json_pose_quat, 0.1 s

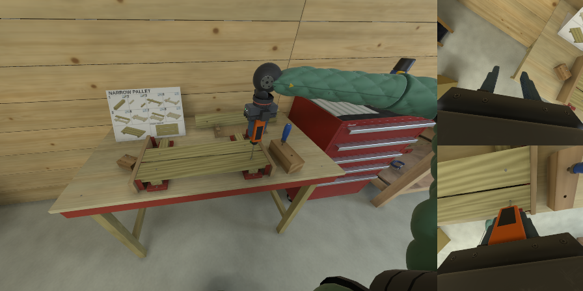R 607 -240 218, 2 -1 -100, 8 -100 1, 42. L 499 660 303, 51 18 -84, 34 -94 1, 46. Base. Head -9 39. Camera 139 -10 553, 77 -12 -63, -16 -99 0
{"right": {"position": [0.607, -0.240, 0.218], "rotation": [0.004, 0.999, 0.041, 0.010], "gripper": 0.042}, "left": {"position": [0.499, 0.660, 0.303], "rotation": [0.046, -0.945, -0.165, -0.278], "gripper": 0.046}, "base": [0.000, 0.000, 0.000], "head": [-0.156, 0.681]}

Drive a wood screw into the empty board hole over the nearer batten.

{"right": {"position": [0.607, -0.240, 0.208], "rotation": [0.004, 0.999, 0.035, 0.010], "gripper": 0.032}, "left": {"position": [0.499, 0.661, 0.303]}}
